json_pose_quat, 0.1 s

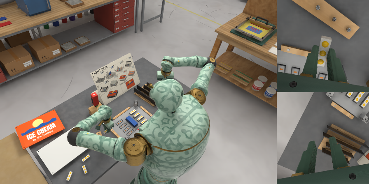R 317 -307 314, -1 0 -100, 70 71 -1, 25. L 422 135 85, -1 1 -100, 100 4 -1, 17. Base. Camera -228 554 1305, 46 -51 -73, -70 -71 5
{"right": {"position": [0.317, -0.307, 0.314], "rotation": [0.003, -0.381, -0.924, 0.002], "gripper": 0.025}, "left": {"position": [0.422, 0.135, 0.085], "rotation": [0.009, -0.694, -0.720, -0.001], "gripper": 0.017}, "base": [0.000, 0.000, 0.000]}

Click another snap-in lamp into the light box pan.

{"right": {"rotation": [0.004, -0.381, -0.924, 0.000]}, "left": {"position": [0.435, 0.079, 0.079], "rotation": [0.003, -0.699, -0.715, -0.004], "gripper": 0.000}}
